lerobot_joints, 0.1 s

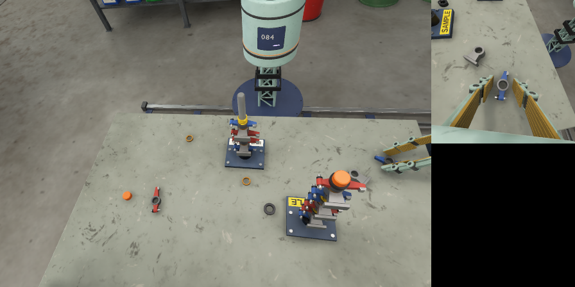R joints -39 68 77 -19 63 -22, 701 427 30, -14 -48 -86, -96 27 0, 58. Torso joints 162. Camera 1156 -19 837, -51 -19 -84, -14 98 -14
{"j1.pos": -39.4, "j2.pos": 67.5, "j3.pos": 76.6, "j4.pos": -18.6, "j5.pos": 62.8, "j6.pos": -22.1, "grip.pos": 33, "t1.pos": 161.9}

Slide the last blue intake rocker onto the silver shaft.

{"j1.pos": -39.4, "j2.pos": 67.5, "j3.pos": 76.6, "j4.pos": -18.6, "j5.pos": 62.8, "j6.pos": -22.1, "grip.pos": 10, "t1.pos": 161.9}
